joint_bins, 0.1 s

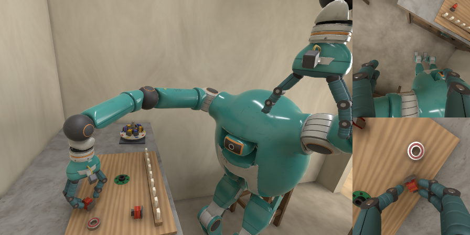R joints 118 39 -91 46 105 -83 22, 675 -146 851, 0 1 -100, 99 16 0, 30, tips 0 -24 145, 12 23 146, -12 23 146. L joints 156 86 -71 115 -39 115 -13, 301 219 1180, 0 0 -100, 0 -100 0, 126, tips 0 75 145, 12 -74 147, -12 -74 147. Torso joints 383. Base. Camera 736 333 1286, -59 -73 -34, -80 60 8

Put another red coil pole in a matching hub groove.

128 128 128 128 128 128 128 55 128 132 128 128 123 128 128 128 128 128 128 128 128 128 128 128 255 128 128 128 128 128 128 128 128 128 128 128 128 128
